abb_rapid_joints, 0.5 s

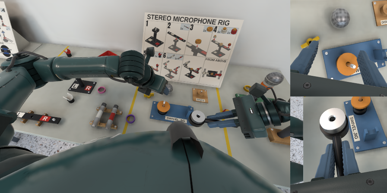R joints 10 54 -15 126 -82 77 -52, 331 -152 114, -3 76 -65, 100 4 0, 14. L joints 66 37 -78 125 -132 77 66, 432 44 112, 45 -30 -84, -36 -92 14, 68. Torso joints 324. Base. Head 13 53. Camera 102 17 493, 59 14 -80, 23 -97 0
T_ROB_R: MoveAbsJ [10.2,54.1,-15.2,125.6,-82.4,76.9,-51.8], vmax, fine, tool0;
T_ROB_R: g_MoveTo 13.7;
T_ROB_L: MoveAbsJ [66.5,37.1,-77.9,124.7,-132.4,77.5,66.4], vmax, fine, tool0;
T_ROB_L: g_MoveTo 67.6;
Set_torso [323.5];
Set_base [0.0,0.0,0.0];
Set_head [13.3,52.9];

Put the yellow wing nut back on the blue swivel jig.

T_ROB_R: MoveAbsJ [22.5,44.2,-25.6,121.7,-89.8,79.0,-44.5], vmax, fine, tool0;
T_ROB_R: g_MoveTo 0.0;
T_ROB_L: MoveAbsJ [68.1,32.2,-76.5,113.5,-121.9,86.8,75.5], vmax, fine, tool0;
Set_base [-0.2,0.1,0.0];
Set_head [13.2,52.8];
